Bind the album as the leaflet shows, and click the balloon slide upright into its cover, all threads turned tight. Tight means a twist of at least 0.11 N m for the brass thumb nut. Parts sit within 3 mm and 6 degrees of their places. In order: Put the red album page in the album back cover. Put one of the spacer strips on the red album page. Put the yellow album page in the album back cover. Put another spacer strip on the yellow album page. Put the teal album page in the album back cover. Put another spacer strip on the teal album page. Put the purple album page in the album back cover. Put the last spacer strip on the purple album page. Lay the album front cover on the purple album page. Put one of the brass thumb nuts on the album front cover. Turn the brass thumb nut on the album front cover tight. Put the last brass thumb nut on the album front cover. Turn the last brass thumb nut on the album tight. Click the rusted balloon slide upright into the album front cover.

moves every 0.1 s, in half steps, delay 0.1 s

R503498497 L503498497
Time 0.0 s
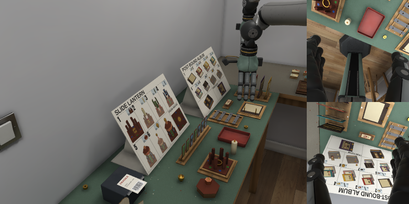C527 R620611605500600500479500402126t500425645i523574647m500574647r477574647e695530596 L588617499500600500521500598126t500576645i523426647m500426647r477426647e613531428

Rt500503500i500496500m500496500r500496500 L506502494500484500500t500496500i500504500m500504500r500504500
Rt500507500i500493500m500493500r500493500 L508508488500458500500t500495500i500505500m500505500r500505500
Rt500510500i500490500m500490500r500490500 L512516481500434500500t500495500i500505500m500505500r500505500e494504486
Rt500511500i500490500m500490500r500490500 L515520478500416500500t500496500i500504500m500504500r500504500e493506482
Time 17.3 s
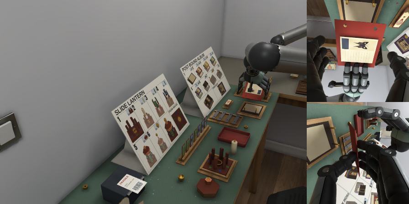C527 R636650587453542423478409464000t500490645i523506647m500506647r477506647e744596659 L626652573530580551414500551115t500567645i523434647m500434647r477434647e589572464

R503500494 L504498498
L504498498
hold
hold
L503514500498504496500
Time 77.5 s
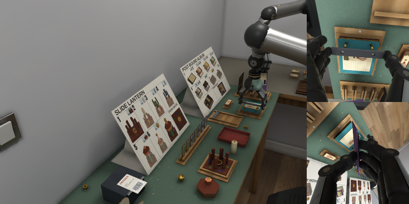C527 R644640600497587451543456421000t500491645i523508647m500507647r477506647e720566655 L625675569502600499414502552096t500558647i523436647m500444648r477436647e599568509

L499514499
L503510497
L503510497
L500512497
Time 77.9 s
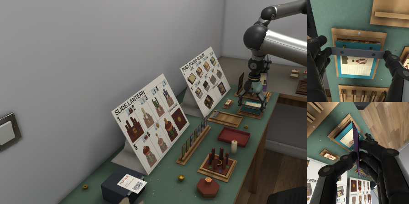C527 R644640600497587451543456421000t500491645i523508647m500507647r477506647e720566655 L624678569501600499414502552096t500558647i523436647m500444648r477436647e599570510

L500514497
L501518499
L501522499
L501514496
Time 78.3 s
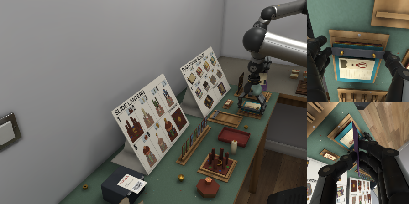C527 R644640600497587451543456421000t500491645i523508647m500507647r477506647e720566655 L624682569501600499415502552096t500558647i523436647m500444648r477436647e599573511

hold
L500498497
hold
R500500494499504499500 Lt500497501m500505501
R496506490487518496500 Lt500499500m500502500
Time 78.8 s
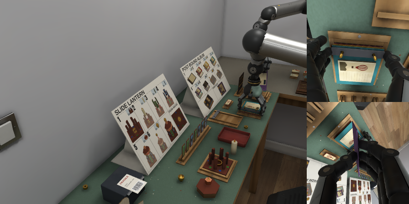C527 R644640600497587450542456421000t500491645i523508647m500507647r477506647e720567655 L624682569501600499414502552096t500558647i523436647m500444648r477436647e599573511

R491514483473532494500 Lt500501500m500499500
R490520479463540492500 Li500499500r500499500
R490520476460544492500 Lt500501500i500498500m500499500r500498500
R488522475459546491500e550562514 Lt500501500i500498500m500499500r500498500
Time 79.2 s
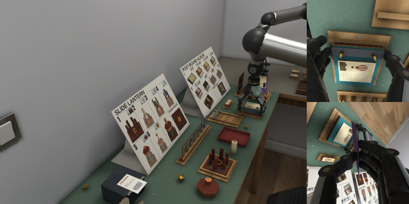C527 R641644595486573433517435426000t500491645i523508647m500507647r477506647e727579659 L624682569501600499414502552099t500559647i523436647m500443648r477436647e599573511

R487520473460546490500e547556509 L501494496t500502500i500497500m500498500r500497500
R488522472460546490500e548556505 L500474497t500502500i500499500r500499500
R489522473460546492500e552554500 L500446497501500499500t500505499m500496500
R491518475462544494500 L501424499511500494500t500505499i500501500m500495499r500501500e492456456
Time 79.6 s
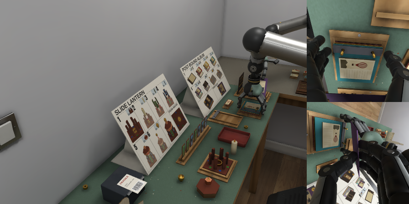C527 R638648590466553423489416447000t500491645i523508647m500507647r477506647e738590660 L624677569502600499414502552103t500562647i523433647m500440648r477433647e599569509

R492516476467538494500 L504416501522500488500t500505499m500495499e480458425
R494508483482524496500 L504426501532500481500t500504499m500496499
R497502492493508499500 L501440501539500476500t500503499m500497499
L503452503543500472500
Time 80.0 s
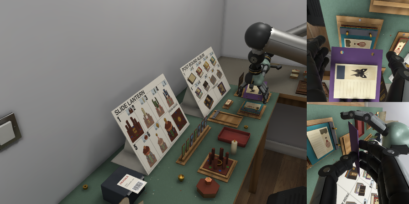C527 R637650587453543423478410464000t500491645i523508647m500507647r477506647e743595659 L625661571514597521415501552113t500566646i523434647m500435647r477434647e593565489

L504458504545500474500
L504462504542498476500t500501499
L506466503535498481500
L504480501520500488500
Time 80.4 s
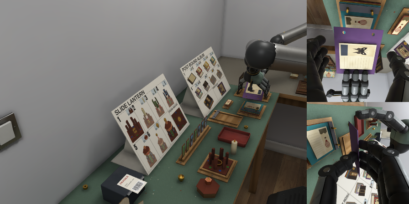C527 R636650587453542422478409464000t500491645i523508647m500507647r477506647e743595659 L626652572529582549414500551115t500567645i523434647m500434647r477434647e589574466

hold
L500498500501500499500
hold
hold
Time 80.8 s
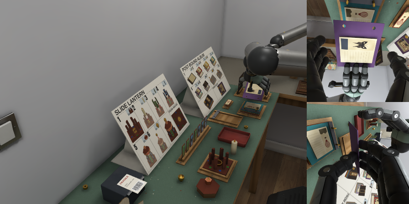C527 R636650587453542422478409464000t500491645i523508647m500507647r477506647e743595659 L626651573531580551414500551115t500567645i523434647m500434647r477434647e589576464

hold
R501498496 L503500497
R500498494 L503500497
L503500497
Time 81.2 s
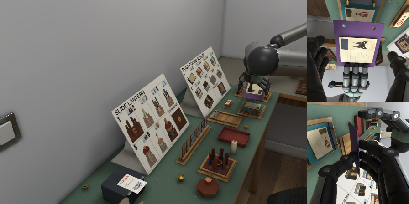C527 R636650587453542422478409464000t500491645i523508647m500507647r477506647e743595659 L626652573531580551414500551115t500568645i523434647m500434647r477434647e589576464

hold
R501498499
hold
L503506500500502497500
L504522501501506490500
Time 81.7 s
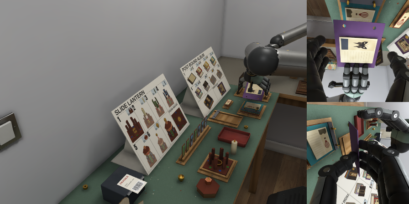C527 R636650587453542422478409464000t500491645i523508647m500507647r477506647e743595659 L626652573531580551414500552115t500568645i523434647m500434647r477434647e589576464

L506530506500506489500
L510530510
L512520511
hold
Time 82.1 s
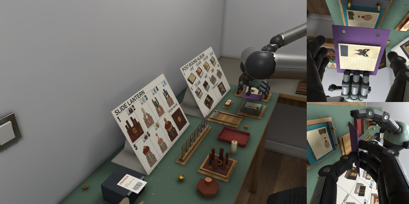C527 R636650587453542422478409464000t500491645i523508647m500507647r477506647e743595659 L628658574537579549416505554115t500568645i523434647m500434647r477434647e588581467

hold
hold
hold
hold
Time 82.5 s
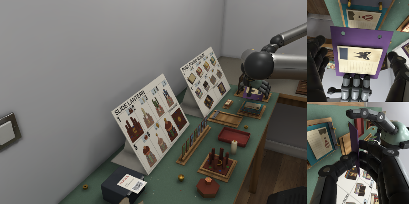C527 R636650587453542422478409464000t500491645i523508647m500507647r477506647e743595659 L628658575537579550416505554115t500568645i523434647m500434647r477434647e588581468

hold
L500498500e500494503
hold
hold
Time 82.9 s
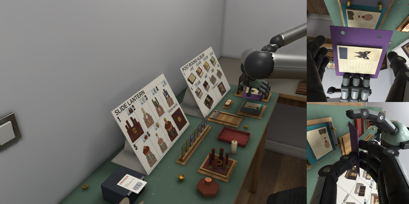C527 R636650587453542422478409464000t500491645i523508647m500507647r477506647e743595659 L628658575537579550416505554115t500568645i523434647m500434647r477434647e588580468

hold
Lt500496500i500502500m500503500r500502500
Lt500493500i500506500m500506500r500505500
Lt500490500i500509500m500509500r500508500
Lt500490500i500510500m500511500r500510500
Lt500492500i500503500m500504500r500509500
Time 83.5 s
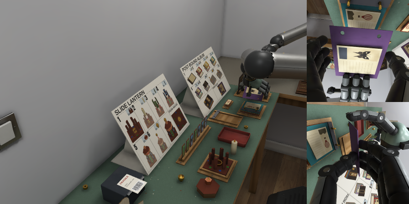C527 R636650587453542422478409464000t500491645i523508647m500507647r477506647e743595659 L628658575537579550416505554101t500560645i523441647m500442647r477440647e588580468

Lt500505500i500504500m500499500r500503500
Lt500504501i500500499m500501500r500498500
Lt500499501i500502500m500503500r500499500
Lt500491501i500504500m500507500r500504500
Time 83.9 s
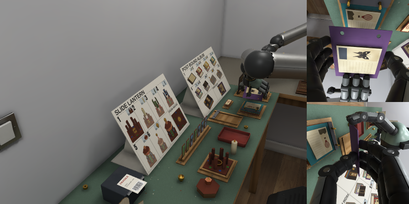C527 R636650587453542422478409464000t500491645i523508647m500507647r477506647e743595659 L628658575537579550416505554101t500562645i523444647m500444647r477444647e588580468

Lt500489501i500505501m500507501r500506500
Li500506500m500507500r500506500
Lt500491500i500506500m500508500
hold
Lm500506500
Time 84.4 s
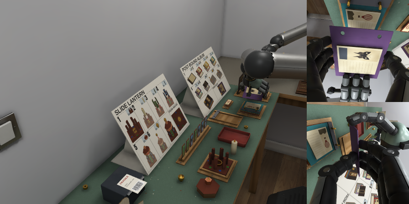C527 R636650587453542422478409464000t500491645i523508647m500507647r477506647e743595659 L628658575537579550416505554095t500560645i523446647m500446646r477446647e588580468

Lt500490501
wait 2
Rt500502499i500499500m500497499r500499499
R501498499t500499500i500499500m500499500r500499500
Ri500501500m500501500r500501500
Rt500499500r500501500
R501498499t500499500i500502500m500502500r500502500
Rt500499500i500502500
Rt500495500i500505500m500505500r500505500
Rt500492499i500508499m500508499r500508499
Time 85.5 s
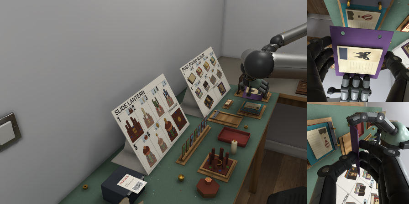C527 R636650587453542422478409464002t500489646i523510647m500509648r477509647e743595659 L628658575537579550416505554096t500560645i523446646m500446646r477446647e588580468

Ri500507500m500508499r500508500
Ri500504500r500506500
Rr500503500
Rt500499500m500501500
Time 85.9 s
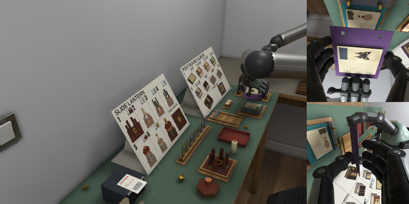C527 R636650587453542422478409464017t500482645i523517647m500517647r477517647e743595659 L628658575537579550416505554096t500560645i523446646m500447646r477446647e588580468

hold
R501498499
R509492508 L498504496496500502500
R519482526 L497516492489500509500
R522474546509490503500 L501524496481500515500
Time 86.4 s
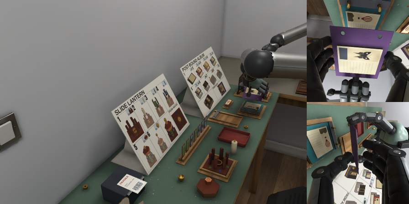C527 R638648590453542422478409464018t500481645i523517647m500517647r477517647e746595659 L628660574535581547416505554096t500560645i523446646m500447646r477446647e588579470

R517472558524472507500 L509524505469500520500
R506470561538458509500 L510524515465500525500
R496472557544450509500 L510524518462500528500
R493474551547446509500 L510524515461500526500e544460633
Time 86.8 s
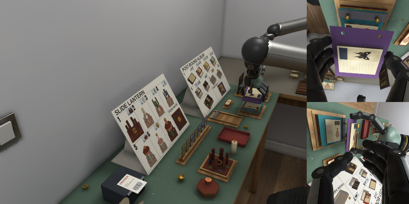C527 R640643603471559424497420440018t500481645i523517647m500517647r477517647e739586660 L629666577520595525415504553096t500560645i523446646m500447646r477446647e592572493

R493476545548446510500 L512522514462500525500e557466632
R491480544548446510500 L512524511469500523500
R488488547548444510500e405412470 L510530507479500516500
R484496548550444512500e410414461 L506524503489500509500
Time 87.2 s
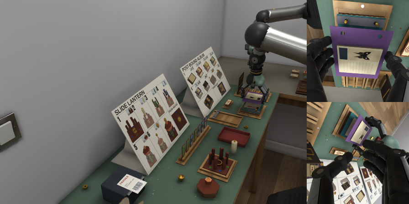C527 R639641615492580441531446422018t500481645i523517647m500517647r477517647e721570656 L631672580505600502415503552095t500560645i523446646m500447646r477446647e603568516

R481506549551446510500 L500512497
R481514549551446510500
R480518550551446510500
R483522550548446510500
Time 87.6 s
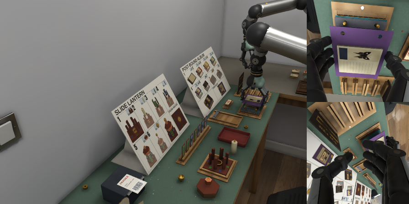C527 R634644626502596472565478427018t500481645i523517647m500517647r477517647e707557648 L631674579503600500415503552095t500560645i523446646m500447646r477446647e604568518

R483526550548446510500
R485532539538458509500
R491540519523476505500
R497534506511490503500
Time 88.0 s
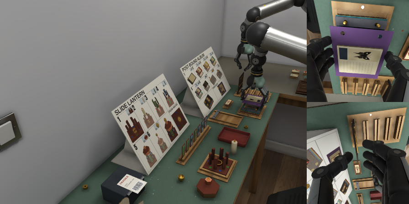C527 R631651635500600498585499447018t500481645i523517647m500517647r477517647e701554644 L631674579503600500415503552095t500560645i523446646m500447646r477446647e604568518

R500516500
hold
hold
hold
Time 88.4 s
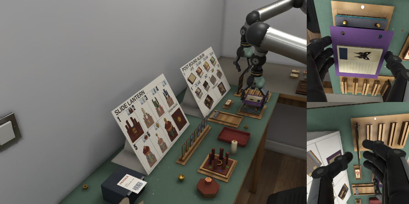C527 R631654636500600500586500448018t500481645i523517647m500517647r477517647e701555645 L631674580503600500415503552095t500560645i523446646m500447646r477446647e604568518

hold
R497514492 L495504487499500501500
R494528489e480512495 L492510479
R496536490 L494512483
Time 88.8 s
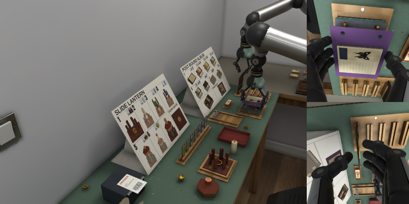C527 R630657635500600500586500448018t500481645i523517647m500517647r477517647e699556644 L630675578503600500415502552095t500560645i523446646m500447646r477446647e603569517

R500530494 L497510492
R503518497e493522507 L500508497
L501508499
L501510499
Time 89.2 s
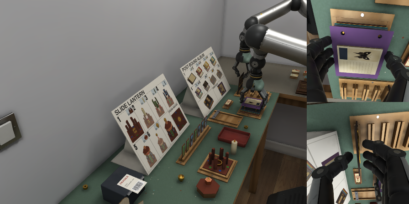C527 R630661635500600500585500448018t500481645i523517647m500517647r477517647e698560645 L630678577503600500415503552095t500560645i523446646m500447646r477446647e603570517

L501512496
L501516496
L500520497
L501514499
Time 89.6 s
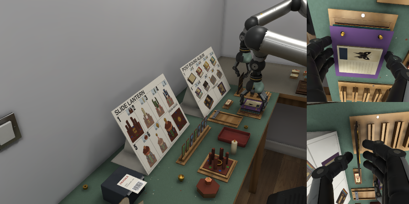C527 R630661634500600500585500448018t500481645i523517647m500517647r477517647e698560645 L630682577503600499415503552095t500560645i523446646m500447646r477446647e602573518

hold
hold
hold
Rt500503500i500496500m500496500r500496500 L500496497t500495501i500502500m500503500r500502500
Rt500505500i500495500m500494500r500495500 Lt500499500i500500501m500500501r500500501
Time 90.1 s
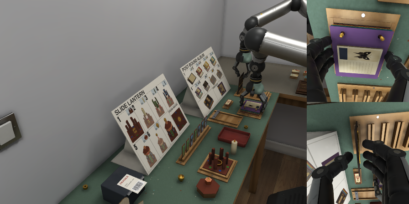C527 R630661634500600500585500448018t500481645i523517647m500517647r477517647e698560645 L630682577503600500415502552096t500560645i523446646m500447646r477446647e602573518

Ri500495500r500495500 L500496497t500501500i500499500m500499500r500499500
Rt500505500i500495500m500494500r500495500 L500496497r500499500
Rt500505500i500495500m500494500r500495500 L500494497t500501500i500499500m500499500r500499500
Ri500495500m500494500r500495500 L500490497t500501500
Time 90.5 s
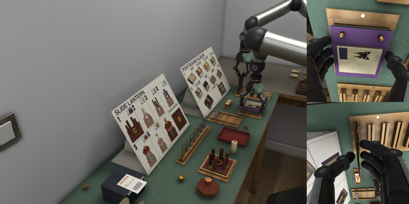C527 R630661634500600500585500448006t500486645i523511647m500511647r477511647e698560645 L630682577503600500415502552099t500561645i523445647m500445646r477445647e602573518

Rt500505500i500495500m500494500r500495500 L500470497500498500500t500505500i500495500m500495500r500495500
Rt500505500i500495500r500495500 L490450496500490500500t500507500i500492500m500491500r500492500
Rt500502499i500499499m500498499r500499499 L459454488500462500500t500504500m500492500
Rt500504498i500499499m500497498r500499499 L426470482500434500500t500501500
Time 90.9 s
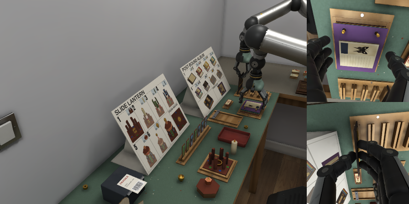C527 R630661634500600500586500448000t500489646i523507647m500507648r477507647e698560645 L628675577503600500411502546110t500566645i523439647m500439647r477439647e601569513

R500500497 L405490478500418500500i500498500m500499500e472510451
Rt500506498i500497499m500495498r500497499 L396502475499412499500t500499500e475516454
L396506475499410499500
L399506475499410501500
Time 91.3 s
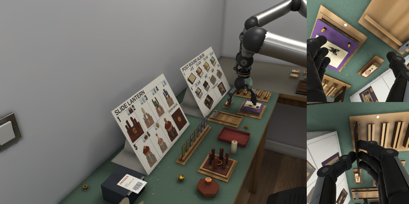C527 R630661634500600500585500448000t500490645i523507647m500507647r477507647e699560645 L607673572503600501401503486112t500566645i523436647m500436647r477437647e595572503

L398504477499410501500
L402504478500412500500
L413506478500422500500
L433504483500440503500
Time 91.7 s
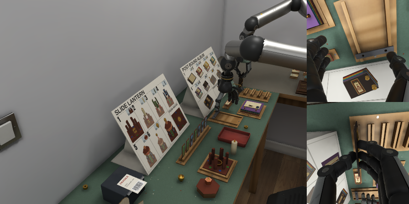C527 R630661634500600500585500448000t500490645i523507647m500507647r477507647e699560645 L585674567503600502432504427112t500566645i523436647m500436647r477437647e592578496

L463500490500468503500e500504503
hold
hold
L503498500500500500500
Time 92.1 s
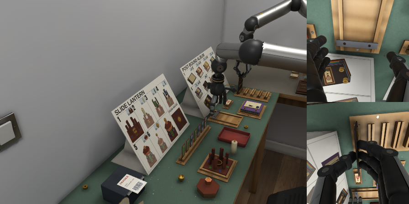C527 R630661634500600500585500448000t500490645i523507647m500507647r477507647e699560645 L578675566502600502448503414112t500566645i523436647m500436647r477437647e591578496

hold
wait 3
R501498499
R503498500
hold
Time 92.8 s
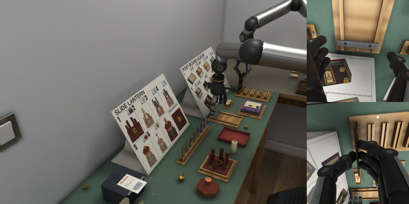C527 R630661634500600500586500448000t500490645i523507647m500507647r477507647e699560645 L578675566502600502448503414112t500566645i523436647m500436647r477437647e592578496

hold
hold
L503522500
L501544501
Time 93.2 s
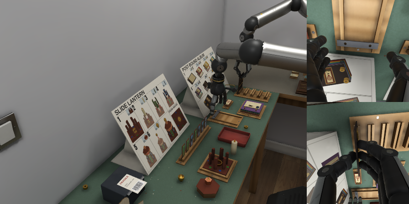C527 R630661635500600500586500448000t500490645i523507647m500507647r477507647e699560646 L578676566502600502448503414112t500566645i523436647m500436647r477437647e592579496

L501550501
L503540500
L503524497
hold
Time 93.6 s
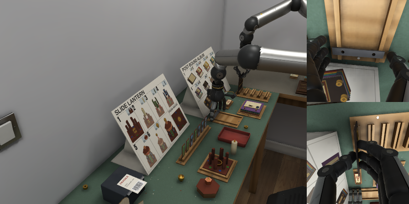C527 R630661635500600500585500448000t500490645i523507647m500507647r477507647e699560646 L578685567502600502448503414112t500566645i523436647m500436647r477437647e591585498

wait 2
Lm500504501
Lt500497500m500506501
Lt500491502m500506501
Lm500506501
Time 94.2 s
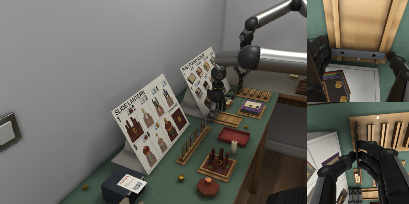C527 R630661635500600500585500448000t500490645i523507647m500507647r477507647e699560646 L578685567502600502448503414107t500565645i523436647m500440647r477437647e591585498

Lt500493502m500506501
Lm500506501
hold
Lm500506501
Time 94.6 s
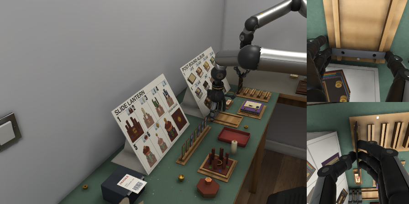C527 R630661635500600500586500448000t500490645i523507647m500507647r477507647e699560646 L578685567502600502448503414097t500561646i523436647m500445648r477437647e592585498

hold
hold
R501476499 L501472499
R498454493 L504446498501502501500m500504500
R484444468 L521430498501520501500
